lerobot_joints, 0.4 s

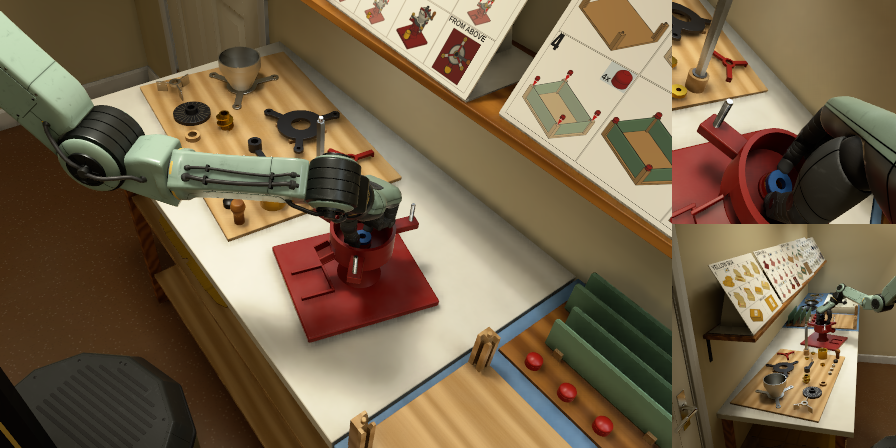R joints 68 35 63 37 -83 -68, 437 -543 123, 4 1 -100, 100 0 4, 13, tips 20 34 149, 20 78 150, 8 54 76, -14 52 67. Torso joints 785. Base. Camera -205 -892 885, 59 37 -71, 56 -83 3
{"j1.pos": 68.3, "j2.pos": 34.9, "j3.pos": 62.8, "j4.pos": 36.7, "j5.pos": -82.8, "j6.pos": -67.7, "grip.pos": 11, "thumb_x.pos": 19.5, "thumb_y.pos": 34.2, "thumb_z.pos": 148.8, "index_x.pos": 20.5, "index_y.pos": 78.2, "index_z.pos": 150.3, "middle_x.pos": 8.3, "middle_y.pos": 53.8, "middle_z.pos": 76.0, "ring_x.pos": -13.6, "ring_y.pos": 51.5, "ring_z.pos": 67.5, "t1.pos": 784.7, "forward.pos": 0.0, "left.pos": 0.0, "turn_left.pos": 0.0}

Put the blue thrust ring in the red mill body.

{"j1.pos": 68.4, "j2.pos": 34.9, "j3.pos": 62.9, "j4.pos": 36.7, "j5.pos": -82.9, "j6.pos": -67.7, "grip.pos": 17, "thumb_x.pos": 19.3, "thumb_y.pos": 28.6, "thumb_z.pos": 148.8, "index_x.pos": 19.8, "index_y.pos": 84.1, "index_z.pos": 150.4, "middle_x.pos": 8.3, "middle_y.pos": 53.4, "middle_z.pos": 78.1, "ring_x.pos": -13.6, "ring_y.pos": 51.1, "ring_z.pos": 69.0, "t1.pos": 784.7, "forward.pos": 0.0, "left.pos": 0.0, "turn_left.pos": 0.0}
